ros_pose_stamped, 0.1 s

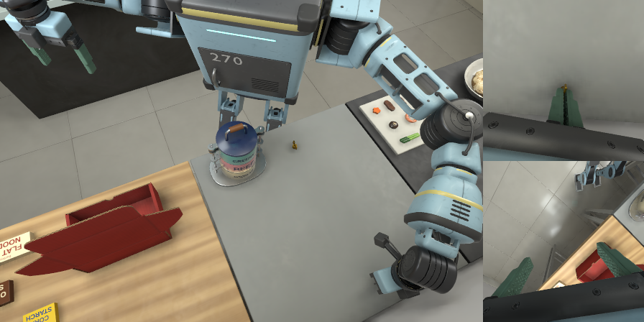R 310 -379 339, 0 0 -100, 0 100 0, 110. L 554 475 24, 0 0 -100, -49 87 0, 3. Base. Camera 719 149 817, -46 -12 -88, -24 97 -1
right_pose: {position: {x: 0.3097, y: -0.3793, z: 0.3395}, orientation: {x: -0.001, y: 1.000, z: 0.002, w: 0.002}}
right_gripper: {position: 0.1100}
left_pose: {position: {x: 0.5541, y: 0.4750, z: 0.0241}, orientation: {x: 0.255, y: -0.967, z: 0.000, w: 0.001}}
left_gripper: {position: 0.0032}
base: {forward: 0.0000, left: 0.0000, turn_left: 0.000}

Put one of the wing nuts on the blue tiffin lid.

right_pose: {position: {x: 0.3096, y: -0.3796, z: 0.3394}, orientation: {x: -0.001, y: 1.000, z: 0.002, w: 0.002}}
left_pose: {position: {x: 0.5542, y: 0.4743, z: 0.0321}, orientation: {x: 0.255, y: -0.967, z: 0.000, w: 0.001}}
left_gripper: {position: 0.0001}
base: {forward: 0.0000, left: -0.0001, turn_left: 0.000}
